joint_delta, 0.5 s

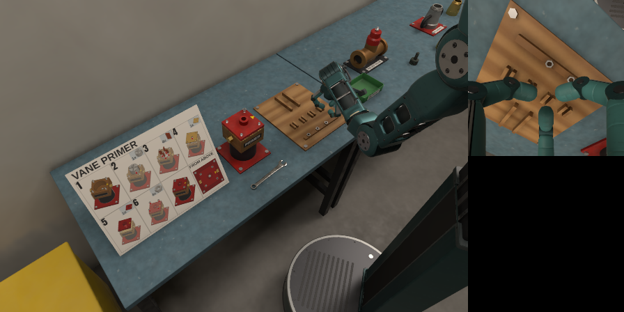R joints 53 13 85 -38 -72 -113, 294 -392 89, 7 -13 -99, 42 91 -9, 24, tips 0 -20 137, 18 10 136, -17 10 136. Torso joints 805. Base. Camera 288 567 950, 23 -57 -78, -93 -35 -2

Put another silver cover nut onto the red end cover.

R516580284491516570501t500500500i500500500m500500500 B500500500
